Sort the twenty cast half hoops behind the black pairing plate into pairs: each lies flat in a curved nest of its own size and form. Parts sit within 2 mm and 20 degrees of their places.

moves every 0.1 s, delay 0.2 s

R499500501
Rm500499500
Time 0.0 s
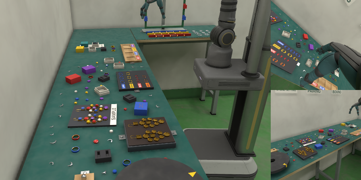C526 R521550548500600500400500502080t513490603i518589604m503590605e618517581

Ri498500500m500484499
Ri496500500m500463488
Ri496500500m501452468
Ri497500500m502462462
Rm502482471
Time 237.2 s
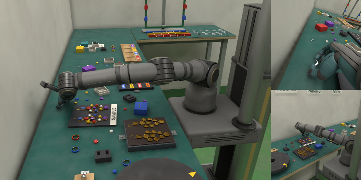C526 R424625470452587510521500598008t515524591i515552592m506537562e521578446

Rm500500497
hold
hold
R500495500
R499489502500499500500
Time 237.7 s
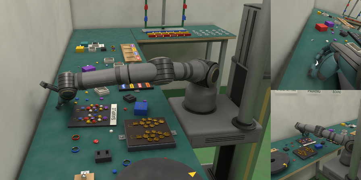C526 R423625470452587510521500598008t515524591i515553592m506537558e521578446

R494481509500496500500
R488475520500490500500
R480475537500482500500
R474479551500473500500
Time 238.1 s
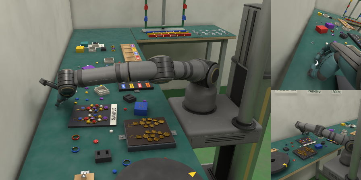C526 R423622471452587509519500598008t515524591i515553592m506537557e521577446

R474487562500466500500
R478494567499460500500
R489499566499457501500
R500500562500456501500
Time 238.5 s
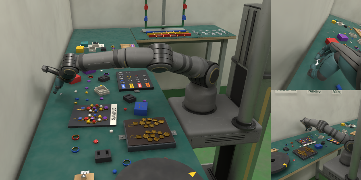C526 R415616486452588494489501599008t515524591i515553592m506537557e520568453

R514500553500456501500t500503499i501496498m500500499
R526498546500457501500t500504499i501495498m500500498
R538495538500457502500e534465592
R549493533500457502500e541474583
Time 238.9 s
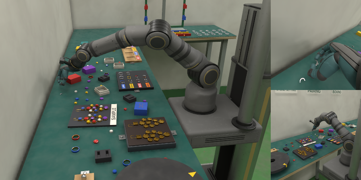C526 R415617505461588471444502583008t515524591i515552592m506537557e521554473

R561493528500456502500t500505498m500501499e547481570
R573494524500455502500
R585495520499454502500
R595496516499454501500
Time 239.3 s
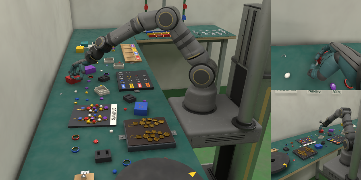C526 R432617516478588457413502549008t515524591i515552592m506537555e532544501

R598502512498457501500
R596508509498460500500
R581513506498468500500
R563515504498476499500
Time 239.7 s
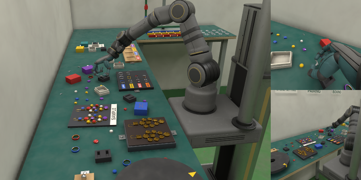C526 R462616521499588452400500502008t514524591i515552592m506538555e547539511

R540512502499485499500
hold
Rt501504498i500496498
Rt501503499i500497499
